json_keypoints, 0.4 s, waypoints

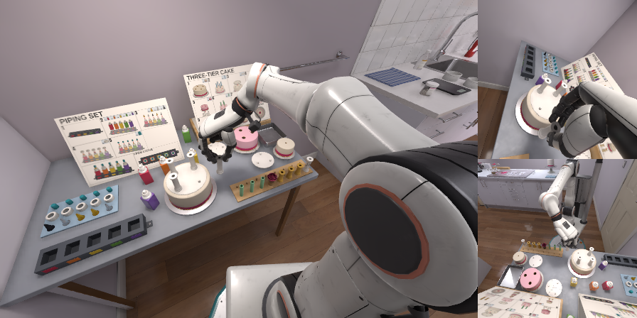R 477 201 1004, 0 -2 -100, 14 99 -2, 17, tips 21 46 176, 34 83 178, 9 85 177, -15 61 79, -32 59 72. Base. Camera 21 153 1460, 70 -3 -72, -5 -100 0
{"arm": {"points": [477.5, 203.0, 1123.8, 474.6, 182.8, 1004.1, 479.7, 219.5, 1003.5], "thumb": [21.3, 45.9, 176.4], "index": [33.7, 83.4, 177.7], "middle": [8.6, 85.3, 177.5], "ring": [-14.8, 61.1, 79.2], "little": [-31.6, 59.3, 72.0]}, "base": [0.0, 0.0, 0.000]}

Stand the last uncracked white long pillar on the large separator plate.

{"arm": {"points": [451.4, 276.7, 1125.6, 449.6, 265.5, 1005.6, 452.7, 287.9, 1005.6], "thumb": [22.3, 57.3, 173.0], "index": [32.7, 78.2, 176.1], "middle": [8.4, 79.4, 175.3], "ring": [-14.7, 60.8, 79.3], "little": [-30.6, 59.2, 72.3]}, "base": [-0.1, 0.0, 0.000]}
